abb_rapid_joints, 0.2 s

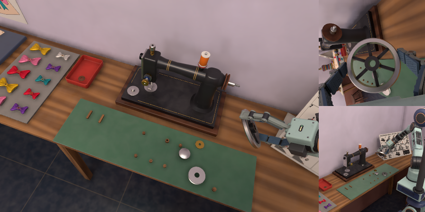R joints 53 52 19 82 37 69 -54, 556 -183 141, 31 72 -62, 5 -67 -74, 126. Torso joints 378. Base. Camera 143 31 750, 53 12 -84, 30 -95 6
MoveAbsJ [53.5,52.1,19.3,81.8,36.7,68.9,-53.7], vmax, fine, tool0;
g_MoveTo 126.0;
Set_torso [378.0];
Set_base [0.0,0.0,0.0];

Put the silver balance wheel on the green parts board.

MoveAbsJ [54.2,49.2,19.7,87.0,34.1,63.8,-61.8], vmax, fine, tool0;
g_MoveTo 116.2;
